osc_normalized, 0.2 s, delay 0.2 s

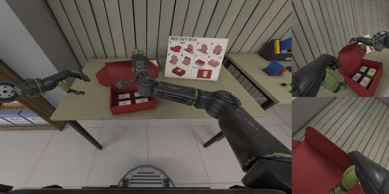R 621 62 1015, 81 17 -57, 56 12 82, 96, tips 15 -12 123, 21 106 124, 4 106 125, -13 107 122, -27 103 103. L 455 287 1001, 26 -57 -78, -85 24 -47, 50, tips 15 -14 124, 21 -79 126, 4 -79 126, -13 -80 122, -27 -82 109. Base. Head 0 49. Camera 96 2 1332, 66 0 -75, 0 -100 0

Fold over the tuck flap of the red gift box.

[0.019, -0.002, -0.035, 0.039, -0.146, 0.005, -1.00, 0.000, 0.000, 0.000, 0.000, 0.000, 0.000, 0.000, 0.000, 0.000, 0.000, 0.000, 0.000, -0.003, 0.009, -0.006, 0.000, 0.000, 0.000, 0.000, 0.000, 0.000, -0.05, 0.000, 0.000, 0.000, 0.000, 0.000, 0.000, 0.000, 0.000, 0.000, 0.000, 0.000, 0.000, 0.000, 0.000, 0.000, 0.000, 0.000, 0.000, 0.000, 0.000]
